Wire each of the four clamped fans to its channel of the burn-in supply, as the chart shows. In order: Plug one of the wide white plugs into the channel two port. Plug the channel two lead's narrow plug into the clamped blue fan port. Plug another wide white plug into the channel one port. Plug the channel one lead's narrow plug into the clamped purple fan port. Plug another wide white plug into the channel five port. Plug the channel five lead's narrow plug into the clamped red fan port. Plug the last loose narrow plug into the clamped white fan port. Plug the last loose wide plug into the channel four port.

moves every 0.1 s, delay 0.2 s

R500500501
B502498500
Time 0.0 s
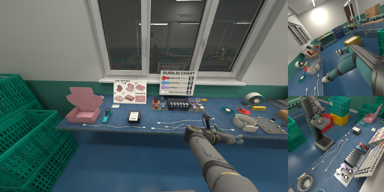C532 R597594324565532569572501431081t513490603i518589604m503589605e532555238

B506494499
B513487498
B520481496
B526474495
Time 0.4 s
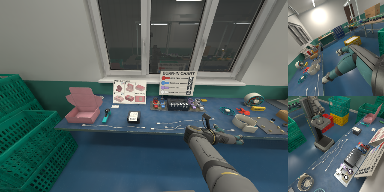C532 R599594325566532568572501430081t513490603i518589604m503589605e534555240

B532468495
R502500501 B537463494
B542458493
B546454492
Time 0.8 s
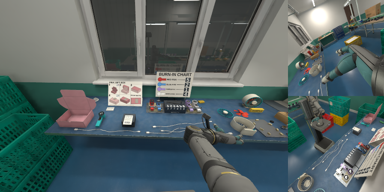C532 R603596329564532570573501432081t513490603i518589604m503589605e539556242

B549451492
B552449491
B553448491
B553447491
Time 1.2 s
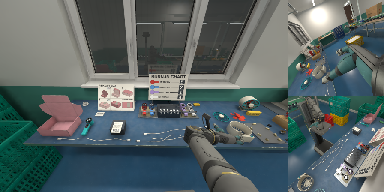C532 R604595329565532569572501431081t513490603i518589604m503589605e539556243

B553447491
B552448491
B550451491
B546454492
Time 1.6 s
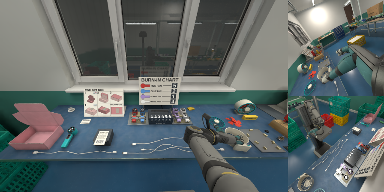C531 R604596332564532570573501432081t513490603i518589604m503589605e539556245

B543457493
B538462493
B533467494
B527473495
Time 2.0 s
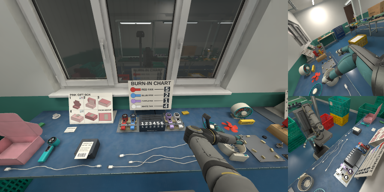C532 R602597328565532569572501431081t513490603i518589604m503589605e536557242

B522479497
B515486498
B508492499
hold
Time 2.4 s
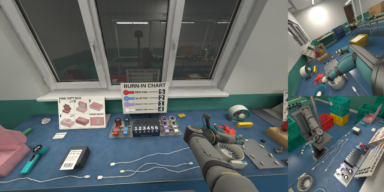C532 R601594328564532570573501432081t513490603i518589604m503589605e538555241

hold
hold
hold
hold
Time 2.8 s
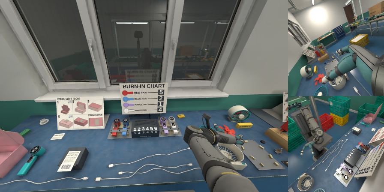C532 R599596324565532569573501432081t513490603i518589604m503589605e535556238

R500502501
R500508501e500508500
R500516501e500516500
R501525501e500524500
R501531501e500526502
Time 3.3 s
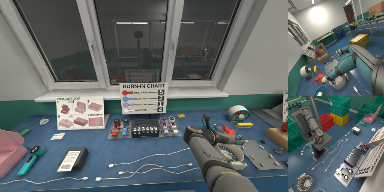C532 R599598324565532569573501432081t513490603i518589604m503589605e535558238

R501533501e500526502
R500531501e500526501
R500527501e500527500
R500527501e500527500
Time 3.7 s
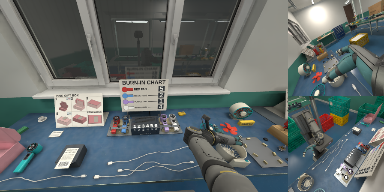C532 R600600326564532570573501432081t513490603i518589604m503589605e536558240

R501527501e500527500
R501527501e500527500
R501526500e500527499
R500524500e500527499
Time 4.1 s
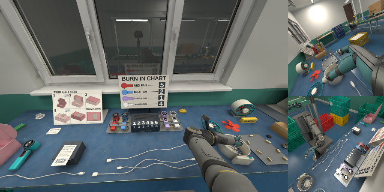C532 R601599326565532569573501431081t513490603i518589604m503589605e536557240

R500520501e500527497
R500513501e500520497
hold
hold
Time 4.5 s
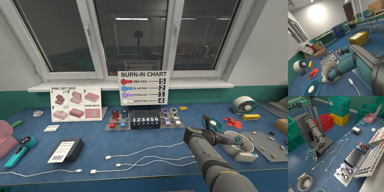C532 R600597323565532569573501431081t513490603i518589604m503589605e536557237

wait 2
Rm500497500
Ri498500500m500480498
Ri496500500m501457483
Ri496500500m502454463
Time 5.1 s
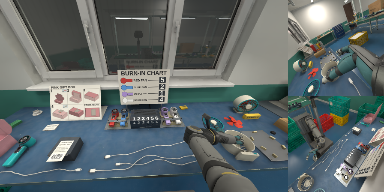C532 R601597320564532570573501432081t513490603i518589604m503587605e538557233

Ri497500500m501471463
Rm501489477
hold
Rm500499495
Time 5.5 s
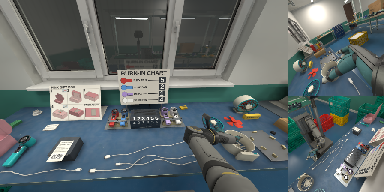C532 R601597320564532570573501432061t513490603i513589604m505538569e538557233

Rm500500497
hold
Re508500498
Re512501498
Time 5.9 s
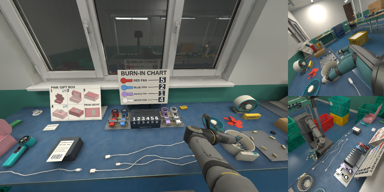C532 R601597320564532570573501432061t513489603i513589604m505537563e538557233

R499496507500499500500t500506501i500495501
R497491517499497500500t500509500i500490498
R492484529498494499500t500511495i500487493
R485481538497490498500t500513488i500487486
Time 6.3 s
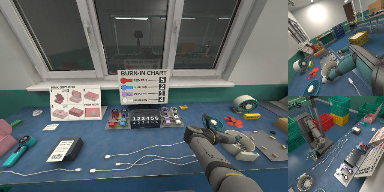C532 R601596321564532570574501432056t513493604i513585605m505537563e541557233

R473483537496485497500t500511487i500489489
R461489531494481497500t500511491i500490494
R451495523494479496500t501511496i501490499
R445498518493478496500t501509499i501495500
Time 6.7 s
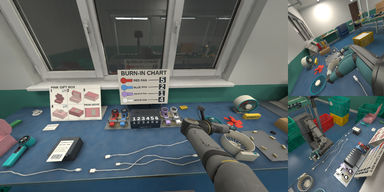C532 R595591332556533576581497442031t513508593i513568592m505537563e542556236

R442500515493477496500t500504500i500496500
R439501512493477496500t500501500
R438502508493477496500
R436503504493477496500t500501500e513506487
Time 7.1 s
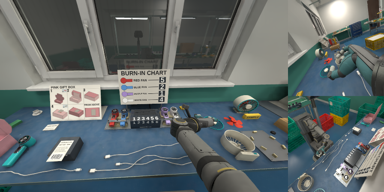C532 R576590338537537585593490464018t514518591i514560592m505537563e543557231

R436504500493477497500t500500499i500498499m500500499
R436506498493477497500t500504498i501495498m500500497
R437508495493477497500t500501500i500501500m501500500e521504496
R438510494493477496500i500502501m500500501e521503500
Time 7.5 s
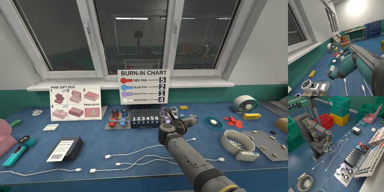C532 R554591339516543589598483491017t514518590i514558591m505537562e547559227

R440511493493477496500e519502503
R442512493493477496500
R443512493493477497500
R444513494493477497500
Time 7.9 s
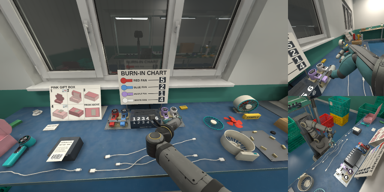C532 R532594337495550587596479518016t514519591i514559592m505537562e553560228

R446514495493477497500
R447514497493477496500
R449515498493477496500
R452516499493477496500
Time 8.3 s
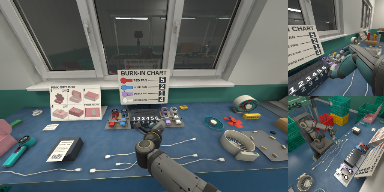C532 R513599334475557579587477544016t514519591i514559592m505537562e554559231

R454517500493477497500
R456518500493477497500
R458520501493477497500
R460521500493477496500
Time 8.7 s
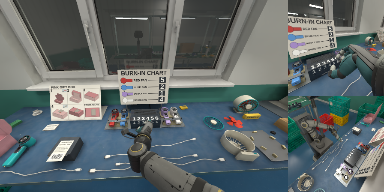C532 R496605333459564565572478566016t514519591i514559592m505537562e553557236

R462523500493477496500
R464524499493477496500
R466525499493477496500
R467526498493477497500
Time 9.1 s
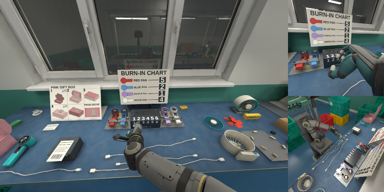C532 R481612332448571548551481584016t514519591i514559592m505537562e549555241

R469528496493477497500
R470529494493477497500
R473531492493477496500
R475532491493477496500
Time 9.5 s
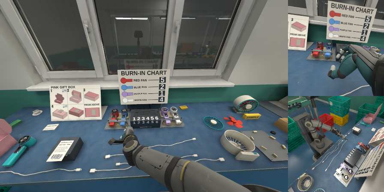C532 R470621330441576527526486596016t514519591i514559592m505537562e544554248

R480531492493480497500
R485528493494483498500
R490525494495487498500
R492523495496488498500
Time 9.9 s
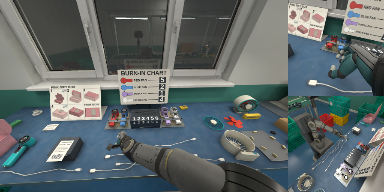C532 R461632327440580506501493600016t514519591i514559592m505537562e538553255

R495522495497489498500
R498521493497490498500
R501518491498492499500
R503512491498494499500
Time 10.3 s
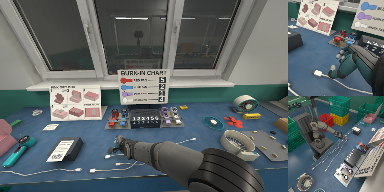C532 R458640324442582494487498599016t514519591i514559592m505537562e534554260

R504507492
R504503495
hold
hold
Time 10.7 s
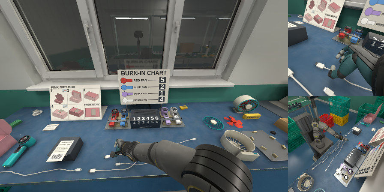C532 R459644321444582489480500598016t514519591i514559592m505537562e534554261

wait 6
R501499501
hold
hold
hold
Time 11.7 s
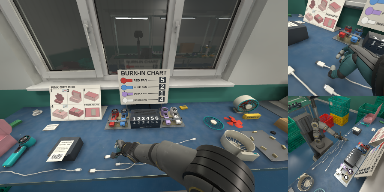C532 R460644321444582489480500598016t514519591i514559592m505537562e534554261

R493504499
R484509497
R475516495500499500500
R472520495
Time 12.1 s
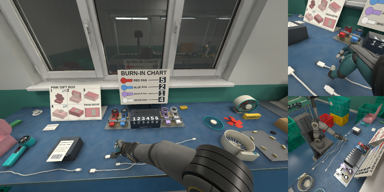C532 R458645321444582489480500598016t514519591i514559592m505537562e533554262

R478521496500499501500
R486520497
R494515499
R498511499
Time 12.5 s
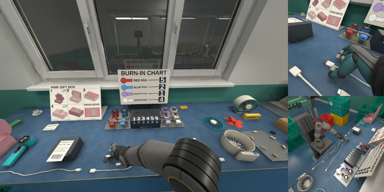C532 R450652319444582488479500598016t514519591i514559592m505537562e525557267

R499507500
R500505500
hold
hold
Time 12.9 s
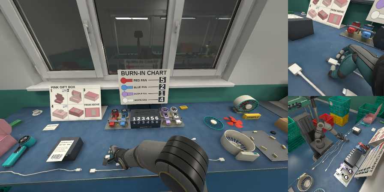C532 R449655319444582488479500598016t514519591i514559592m505537562e522558269

hold
hold
Ri499500500
hold
hold
Rt501505500i501495500
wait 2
Ri500495500
Rt499502500i500495500
